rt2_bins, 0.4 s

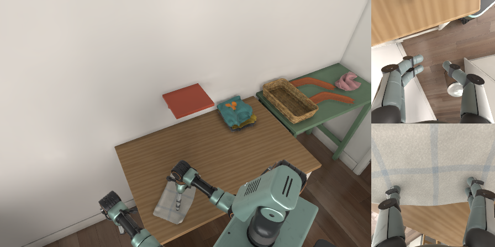R 487 -210 16, 1 0 -100, 30 -95 0, 126, tips 0 -77 146, 12 74 146, -12 74 146. L 592 87 72, -1 -7 -100, -70 71 -4, 39, tips 0 29 146, 12 -28 147, -12 -28 147. Base. Camera 33 296 1297, 43 -52 -74, -79 -61 -3

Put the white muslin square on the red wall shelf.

0 126 127 128 128 128 128 0 128 129 129 128 128 128 128 128 128 128 128 128 128 128 128 176 128 128 128 128 128 128 128 128 128 128 128 128
